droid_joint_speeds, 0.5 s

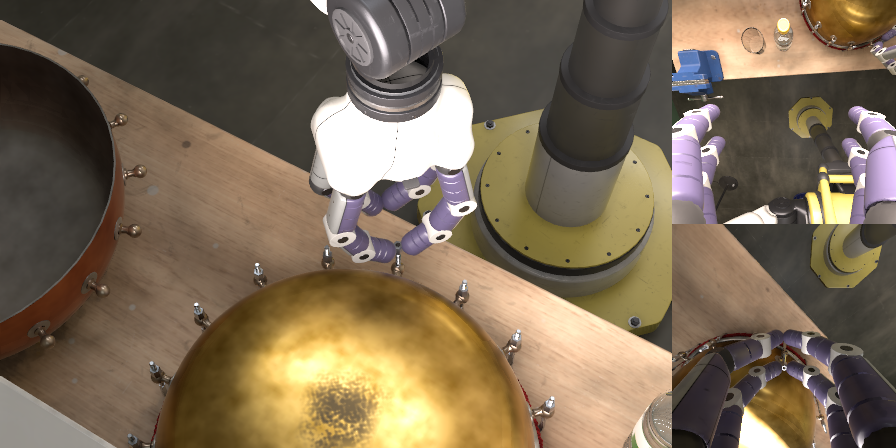R joints 114 13 -99 88 113 -87 -69, 664 1 124, 0 1 -100, -78 63 0, 0, tips 30 -12 234, 29 11 234, -29 16 235, -29 -16 235. L joints 153 47 -114 104 -45 104 -36, 492 353 399, 0 0 -100, 0 -100 0, 202, tips 29 117 235, 29 -117 235, -29 -117 235, -29 117 235. Torso joints 533. Camera 1131 300 1101, -38 -31 -87, -58 81 -3

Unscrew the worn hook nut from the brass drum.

[0.00, 0.00, 0.00, 0.00, 0.00, 0.00, 0.00, 0.90, 0.000, -0.023, 0.004, 0.000, 0.029, 0.003, 0.000, 0.026, 0.004, 0.000, -0.026, 0.004, 0.00, 0.00, 0.00, 0.00, 0.00, 0.00, 0.00, 0.00, 0.000, 0.000, 0.000, 0.000, 0.000, 0.000, 0.000, 0.000, 0.000, 0.000, 0.000, 0.000, 0.000]
